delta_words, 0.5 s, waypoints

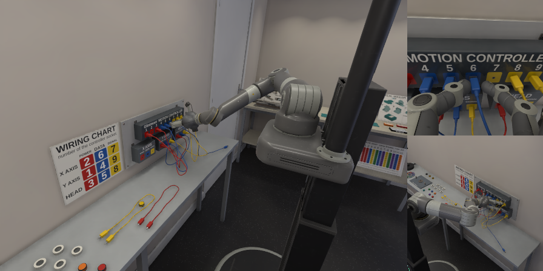R -145 457 1170, -78 36 50, 54 0 84, 16, tips 0 -19 175, 30 124 158, 0 21 178, -30 124 158. Base. Camera 1523, 2 41 91, 100 -6 0

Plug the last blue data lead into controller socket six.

R right 7 up 1 near 6 tipnear 6 ccw 1 tipright 12 open 11t500489503i500501499m500499500r500506494 B500500500
